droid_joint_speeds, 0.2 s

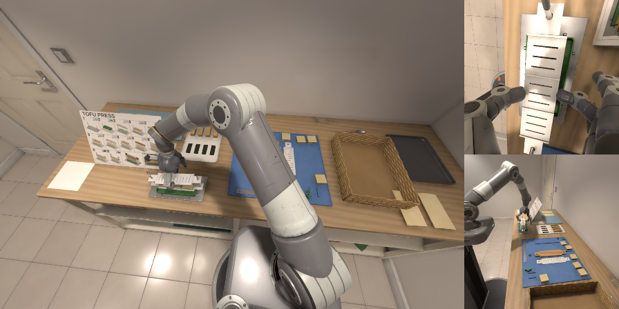R joints -37 52 26 88 -29 56 42, 364 516 92, -18 4 -98, 98 13 -17, 49, tips 0 -38 161, 30 95 176, 0 34 163, -30 94 176. Torso joints 874. Base. Head 10 55. Camera 11 169 873, 57 10 -82, 17 -99 0

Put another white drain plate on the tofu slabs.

[-0.03, 0.17, -0.05, -0.03, 0.00, -0.17, 0.05, 0.78, 0.000, 0.000, 0.000, 0.000, 0.000, 0.000, 0.000, 0.009, 0.006, 0.000, 0.000, 0.000, 0.000, 0.000, 0.000, 0.00, 0.00, 0.00]
